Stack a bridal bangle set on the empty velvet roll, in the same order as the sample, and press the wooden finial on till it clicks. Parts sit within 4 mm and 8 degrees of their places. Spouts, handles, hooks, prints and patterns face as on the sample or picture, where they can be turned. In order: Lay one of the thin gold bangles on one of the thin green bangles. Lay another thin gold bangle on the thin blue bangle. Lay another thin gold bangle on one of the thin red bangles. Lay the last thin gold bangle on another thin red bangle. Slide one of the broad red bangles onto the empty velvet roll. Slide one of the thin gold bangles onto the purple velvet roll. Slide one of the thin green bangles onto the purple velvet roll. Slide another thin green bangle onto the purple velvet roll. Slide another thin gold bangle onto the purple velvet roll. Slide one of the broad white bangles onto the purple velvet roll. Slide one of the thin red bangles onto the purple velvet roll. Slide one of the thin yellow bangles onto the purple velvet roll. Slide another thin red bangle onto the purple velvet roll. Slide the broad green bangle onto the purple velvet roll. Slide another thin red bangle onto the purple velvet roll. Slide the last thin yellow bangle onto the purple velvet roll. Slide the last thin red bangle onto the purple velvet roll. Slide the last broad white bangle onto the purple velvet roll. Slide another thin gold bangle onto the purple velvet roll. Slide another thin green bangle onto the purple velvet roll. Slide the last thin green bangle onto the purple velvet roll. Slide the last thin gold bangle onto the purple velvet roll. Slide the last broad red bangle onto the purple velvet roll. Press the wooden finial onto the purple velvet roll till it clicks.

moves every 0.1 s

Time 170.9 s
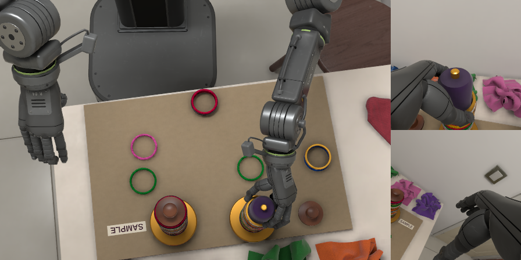C576 R452725308500600500501500400081t513490603i518589604m503590605r489590602l476588586e389678375 L538797284453578458441507580054t514493605i520430605m506424605r491466550l482466545e567773393

hold
Lt498496500m500503500
L500501501t499499500m500501500r500500501l500500501
L500500501t500501500i500499500m500500499r500501501l500500501
Lt500502500i500498500m500499500
Lt500502500i500497500m500498500
L500498501t500503500i500497500m500497500
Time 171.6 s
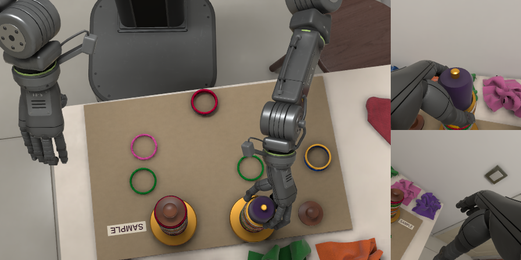C576 R452725308500600500501500400081t513490603i518589604m503590605r489590602l476588586e389678375 L538797284453578458441507580058t514495605i520429605m506421605r491466550l481466546e567773393

L500497502t499506500i500492500m500494500r500500501
L502496503t499511500i500483499m500490500r500500502l501501502
L505495506t499511499i500486499r500500504
L512495512i500493499m499496500l501501502
L518496518m499500500e518493515
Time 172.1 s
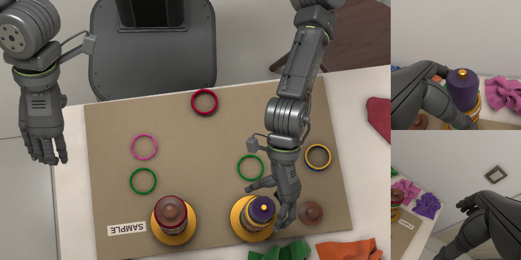C576 R452725308500600500501500400081t513490603i518589604m503590605r489590602l476588586e389678375 L541796286453578458440507580081t513508604i520412605m506412605r491466554l482467548e569772395

L522498522r500500502l500500501
L523502524l500500501
L518513526500502500500l500500501
L512524527500505500500l500500501
L504537528500508500500l500500501
